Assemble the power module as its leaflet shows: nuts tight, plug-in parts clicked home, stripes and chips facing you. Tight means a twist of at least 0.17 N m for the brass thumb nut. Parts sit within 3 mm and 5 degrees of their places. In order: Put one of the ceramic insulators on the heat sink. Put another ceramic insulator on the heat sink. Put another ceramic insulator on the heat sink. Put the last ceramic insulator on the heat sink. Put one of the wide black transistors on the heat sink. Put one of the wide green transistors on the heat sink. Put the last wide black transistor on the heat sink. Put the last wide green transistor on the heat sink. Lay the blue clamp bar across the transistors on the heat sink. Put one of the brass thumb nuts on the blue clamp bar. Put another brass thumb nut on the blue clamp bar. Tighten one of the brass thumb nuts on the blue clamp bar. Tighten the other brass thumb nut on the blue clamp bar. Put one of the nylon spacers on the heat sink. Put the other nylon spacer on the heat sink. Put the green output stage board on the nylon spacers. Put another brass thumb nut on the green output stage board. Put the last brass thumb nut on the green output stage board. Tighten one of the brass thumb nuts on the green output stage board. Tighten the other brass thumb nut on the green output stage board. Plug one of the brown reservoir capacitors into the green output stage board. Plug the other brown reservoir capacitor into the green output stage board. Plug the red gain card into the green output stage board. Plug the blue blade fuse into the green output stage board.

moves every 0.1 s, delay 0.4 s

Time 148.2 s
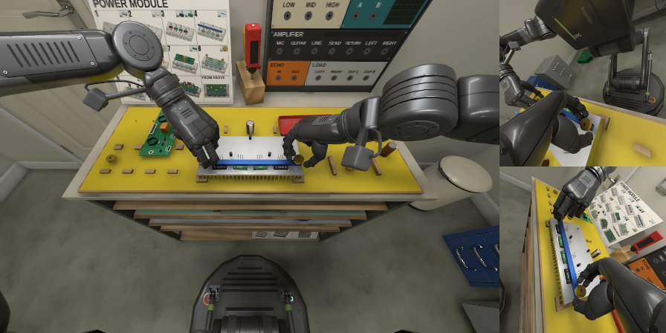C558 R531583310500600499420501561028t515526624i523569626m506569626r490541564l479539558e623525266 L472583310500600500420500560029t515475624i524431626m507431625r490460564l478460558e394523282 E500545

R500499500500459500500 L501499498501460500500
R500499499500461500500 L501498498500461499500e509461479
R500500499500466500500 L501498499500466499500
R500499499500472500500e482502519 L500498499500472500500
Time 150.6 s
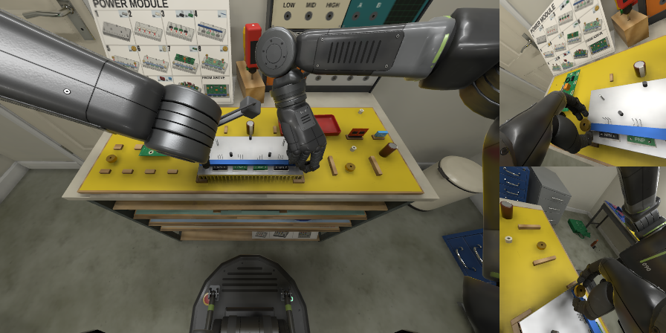C558 R532583310501600500553500415028t515526624i523568626m506569626r490541566l479539560e582522298 L472583310500600500553500415029t515475624i524431626m507431625r490460566l479461560e418496280 E500545

R501499499500519500500t500503499i500498499m500498499 L501499499500519500500t500500499i500502500m500501500
R500499499500540500500t501507498i500497498m500497498r500500499l500500499e518501493 L500500499500540500500t500496499i499503499m499503499r500500499l500500499e457514486
R500500500500552500500t502512497i499496498m500495497r500500497l501500497 L499500498500552500500t501492498i499504498m499505498r500500497l500500498
R500499499500555500500t502513496i499495498m500493497e533499484 L499499498500555500500t501488497i499505498m500506497l501500497e441528474
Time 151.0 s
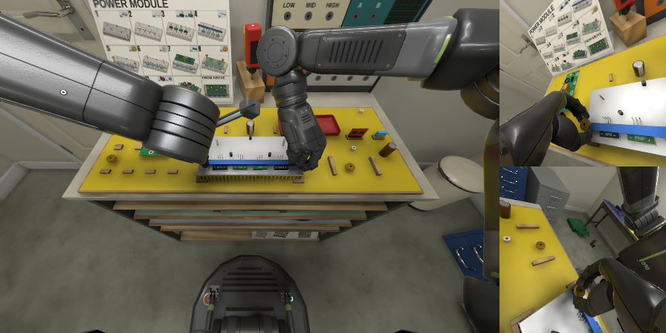C558 R532583310500600500551500414020t515529625i524563626m506564626r490541566l479539560e583522298 L472583310500600500552500414020t515471624i524437626m507436626r490460566l479461560e417496280 E500545

R501499499500551500500r500500497l501501497 L499499498500551500500t500489497r500500497
R501498498500544500500t502511497r500500497l501500497e531497480 L499499499500545499500t499489497i499507498m500506498r500500497l501499497e463523477
R501498498500540501500 L499499499500541499500r500500497
R500498499501538501500i499495499r500500497l500500498e531507481 L499498499501538499500r500500497l500500498
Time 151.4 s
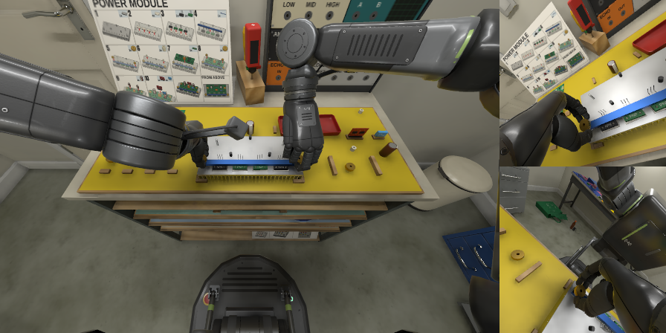C558 R532583310500600500506500400017t514530624i524562625m506564626r490541565l479539559e589523295 L472583310499600500506500400018t516471624i524438626m506437626r490460565l479461559e402501275 E500545

R500498499500536500500 L500499500501536500500r500500497l500500498e481530498
R501499498500536500500r500501497l500500498 L500499500500536500500e483542506
R500499499500537500500 L499499500499538499500r500499497l500499498e488547511
R500498499501540500500r500501498l500501498 L499499500499541500500e496548517
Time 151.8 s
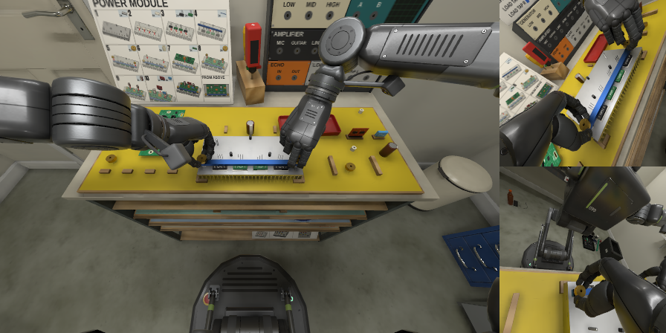C558 R532583310500600500442500419017t514531624i524562625m506563625r490540561l480539555e603522287 L472583310499600500442500419017t516469624i524438626m506437626r490460561l479460555e386511266 E500545

R500499498501543500500 L499499500500543500500e505542522
R500499498500543500500t503512497r499501498 L499499500500543499500r499499499l500499499
R500499498500542501500e505474475 L500499500499543499500
R500499498500540500500r499501499l500501499 L500499500499541500500
